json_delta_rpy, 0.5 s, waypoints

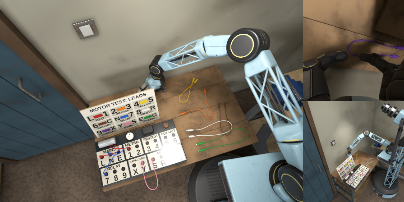R 690 455 57, -6 15 -99, -39 91 16, 26, tips 0 -26 158, 30 124 157, 0 24 160, -30 125 157. Camera 108 483 1172, 42 0 -91, -14 -99 -6

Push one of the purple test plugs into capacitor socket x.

{"arm": {"position": {"x": 7.6, "y": -4.5, "z": -45.3}, "rotation": {"roll": -3.9, "pitch": -1.6, "yaw": -9.0}, "grip": 0.16, "thumb": {"thumb_x": 0.0, "thumb_y": 1.0, "thumb_z": 0.0}, "index": {"index_x": 0.0, "index_y": 0.3, "index_z": -0.3}, "middle": {"middle_x": 0.0, "middle_y": -2.0, "middle_z": 0.0}, "ring": {"ring_x": 0.0, "ring_y": 0.2, "ring_z": 0.1}}}
